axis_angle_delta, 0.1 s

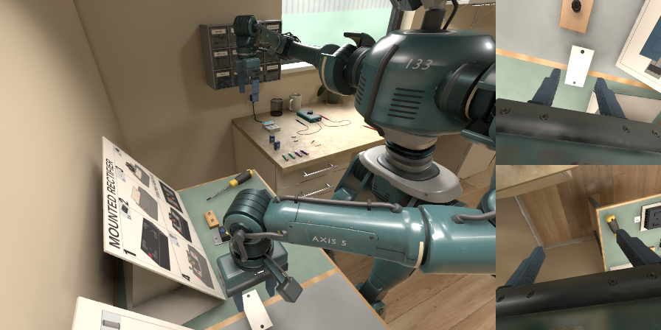R 319 -386 279, 0 0 -100, 0 100 0, 110. L 556 178 72, -1 0 -100, 100 2 -1, 54. Base. Camera 647 416 528, -31 -79 -54, -92 39 -5

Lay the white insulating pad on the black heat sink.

right position: 0.0 0.0 0.0
left position: 0.0 0.1 -0.7; rotation: 0.46 -0.64 -0.61 0.3
base: 0.0 0.0 0.0
